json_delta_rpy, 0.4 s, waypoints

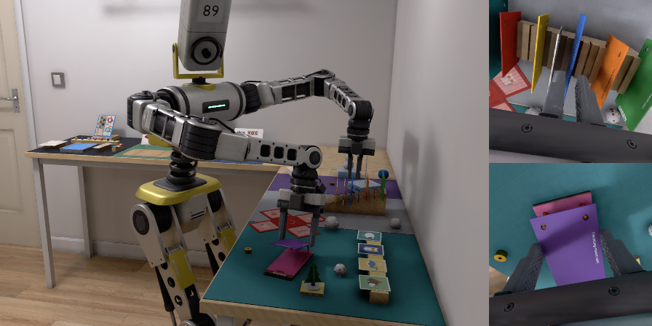R 472 -98 50, 6 -27 -96, 98 21 0, 69. L 424 305 124, -4 -2 -100, 89 45 -4, 14. Base. Camera 1053 -1014 512, -62 75 -24, 77 63 0

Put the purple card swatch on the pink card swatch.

{"right": {"position": {"x": -0.1, "y": 0.3, "z": -6.6}, "rotation": {"roll": 0.0, "pitch": 0.0, "yaw": 0.1}, "grip": 0.55}, "left": {"position": {"x": -0.8, "y": -0.2, "z": -13.9}}, "base": {"forward": -0.2, "left": 0.0, "turn_left": 0.0}}
